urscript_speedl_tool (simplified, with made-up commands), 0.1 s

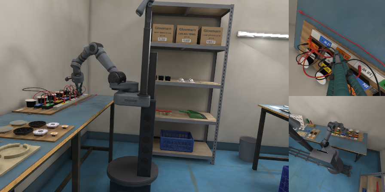R -569 290 1791, -7 86 51, 90 27 -33, 10. Base. Camera 1124, 1 16 99, 100 -6 0

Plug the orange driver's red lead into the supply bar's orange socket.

speedl(in_tool([-0.015, 0.003, 0.016, 0.00, 0.00, 0.00]), a=5)
rq_move(255)
set_base([0.000, 0.000, 0.00])
